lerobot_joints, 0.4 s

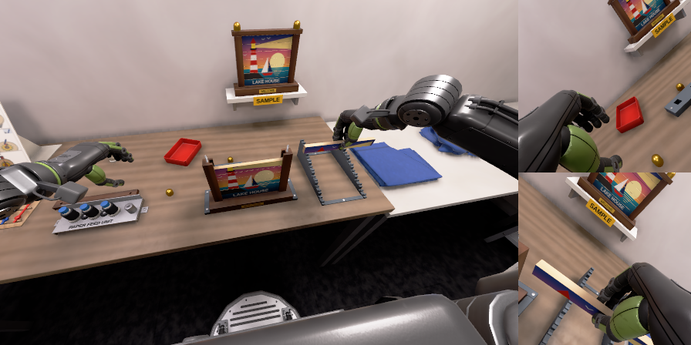R joints 88 78 -73 123 70 -69 43, 463 -310 235, 12 2 -99, 99 8 12, 7, tips 16 35 124, 21 57 126, 4 58 125, -13 57 121, -27 53 109. L joints 86 89 -83 133 50 -42 49, 458 290 223, 41 -10 -91, -88 21 -42, 49, tips 14 -15 124, 20 -78 126, 4 -79 125, -12 -79 122, -28 -81 109. Torso joints 435. Base. Camera 99 -13 553, 66 -10 -74, -15 -99 0
{"right_j1.pos": 88.3, "right_j2.pos": 78.4, "right_j3.pos": -72.8, "right_j4.pos": 123.1, "right_j5.pos": 69.5, "right_j6.pos": -69.3, "right_j7.pos": 43.2, "right_grip.pos": 8, "right_thumb_x.pos": 15.7, "right_thumb_y.pos": 35.1, "right_thumb_z.pos": 124.3, "right_index_x.pos": 21.5, "right_index_y.pos": 57.3, "right_index_z.pos": 125.8, "right_middle_x.pos": 4.4, "right_middle_y.pos": 57.6, "right_middle_z.pos": 124.8, "right_ring_x.pos": -13.0, "right_ring_y.pos": 56.6, "right_ring_z.pos": 121.5, "right_little_x.pos": -26.8, "right_little_y.pos": 52.8, "right_little_z.pos": 108.6, "left_j1.pos": 86.4, "left_j2.pos": 89.3, "left_j3.pos": -83.3, "left_j4.pos": 133.4, "left_j5.pos": 49.8, "left_j6.pos": -42.1, "left_j7.pos": 49.4, "left_grip.pos": 51, "left_thumb_x.pos": 14.5, "left_thumb_y.pos": -14.9, "left_thumb_z.pos": 124.1, "left_index_x.pos": 20.5, "left_index_y.pos": -78.0, "left_index_z.pos": 125.6, "left_middle_x.pos": 3.8, "left_middle_y.pos": -78.8, "left_middle_z.pos": 124.9, "left_ring_x.pos": -12.4, "left_ring_y.pos": -78.9, "left_ring_z.pos": 121.7, "left_little_x.pos": -28.0, "left_little_y.pos": -81.3, "left_little_z.pos": 108.8, "t1.pos": 434.8, "forward.pos": 0.0, "left.pos": 0.0, "turn_left.pos": 0.0}

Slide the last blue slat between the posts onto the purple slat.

{"right_j1.pos": 98.6, "right_j2.pos": 61.9, "right_j3.pos": -73.5, "right_j4.pos": 119.9, "right_j5.pos": 74.4, "right_j6.pos": -84.0, "right_j7.pos": 52.7, "right_grip.pos": 0, "right_thumb_x.pos": 16.2, "right_thumb_y.pos": 50.3, "right_thumb_z.pos": 118.6, "right_index_x.pos": 20.7, "right_index_y.pos": 47.9, "right_index_z.pos": 122.6, "right_middle_x.pos": 4.6, "right_middle_y.pos": 54.6, "right_middle_z.pos": 123.4, "right_ring_x.pos": -12.6, "right_ring_y.pos": 54.2, "right_ring_z.pos": 121.1, "right_little_x.pos": -26.7, "right_little_y.pos": 52.6, "right_little_z.pos": 108.6, "left_j1.pos": 86.4, "left_j2.pos": 89.3, "left_j3.pos": -83.3, "left_j4.pos": 133.4, "left_j5.pos": 49.9, "left_j6.pos": -42.1, "left_j7.pos": 49.3, "left_grip.pos": 51, "left_thumb_x.pos": 14.6, "left_thumb_y.pos": -14.7, "left_thumb_z.pos": 124.1, "left_index_x.pos": 20.5, "left_index_y.pos": -78.0, "left_index_z.pos": 125.6, "left_middle_x.pos": 3.9, "left_middle_y.pos": -78.8, "left_middle_z.pos": 124.9, "left_ring_x.pos": -12.4, "left_ring_y.pos": -78.6, "left_ring_z.pos": 121.7, "left_little_x.pos": -27.9, "left_little_y.pos": -81.3, "left_little_z.pos": 108.7, "t1.pos": 434.6, "forward.pos": 0.0, "left.pos": 0.0, "turn_left.pos": 0.0}
